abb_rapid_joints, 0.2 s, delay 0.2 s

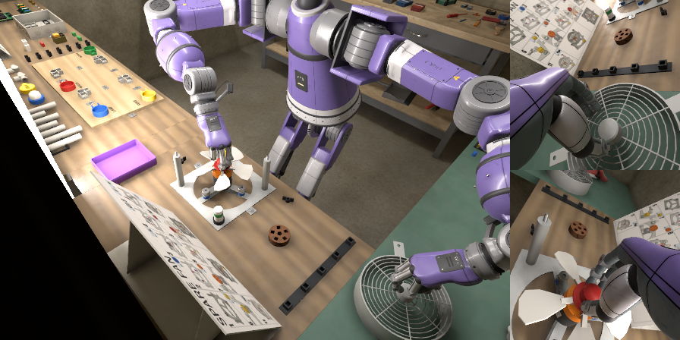R joints 108 32 -102 112 73 -42 16, 423 41 113, 0 0 -100, 34 94 0, 21, tips 17 29 124, 24 65 125, 5 64 125, -10 42 56. L joints 123 85 -128 52 146 -72 -99, 365 596 102, 0 0 -100, -64 77 0, 43, tips 15 -18 125, 23 -75 125, 6 -76 125, -10 -40 66. Torso joints 472. Base. Camera 841 566 727, -52 -49 -70, -72 70 4
T_ROB_R: MoveAbsJ [107.8,32.4,-102.0,112.0,73.0,-42.2,15.7], vmax, fine, tool0;
T_ROB_R: g_MoveTo 20.8;
T_ROB_R: Set_thumb [17.1,29.1,124.4];
T_ROB_R: Set_index [24.4,65.3,125.2];
T_ROB_R: Set_middle [5.4,64.4,124.8];
T_ROB_R: Set_ring [-10.1,42.2,56.0];
T_ROB_L: MoveAbsJ [123.3,85.0,-128.0,52.4,146.3,-72.2,-99.0], vmax, fine, tool0;
T_ROB_L: g_MoveTo 42.8;
T_ROB_L: Set_thumb [14.9,-17.8,124.6];
T_ROB_L: Set_index [23.4,-75.5,125.4];
T_ROB_L: Set_middle [6.3,-75.7,125.3];
T_ROB_L: Set_ring [-9.8,-40.3,65.9];
Set_torso [472.3];
Set_base [0.0,0.0,0.0];

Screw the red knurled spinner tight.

T_ROB_R: MoveAbsJ [100.8,27.3,-96.0,121.2,41.6,-72.9,74.7], vmax, fine, tool0;
T_ROB_R: g_MoveTo 5.6;
T_ROB_R: Set_thumb [19.1,66.3,107.3];
T_ROB_R: Set_index [21.0,44.5,117.2];
T_ROB_R: Set_middle [5.4,46.3,116.5];
T_ROB_R: Set_ring [-10.1,43.7,55.6];
T_ROB_L: MoveAbsJ [123.3,84.9,-128.1,52.4,146.3,-72.1,-99.0], vmax, fine, tool0;
T_ROB_L: g_MoveTo 42.3;
T_ROB_L: Set_thumb [14.8,-17.5,124.7];
T_ROB_L: Set_index [23.4,-75.1,125.5];
T_ROB_L: Set_middle [6.3,-75.6,125.3];
T_ROB_L: Set_ring [-9.8,-39.9,66.2];
Set_base [0.2,0.0,0.0];
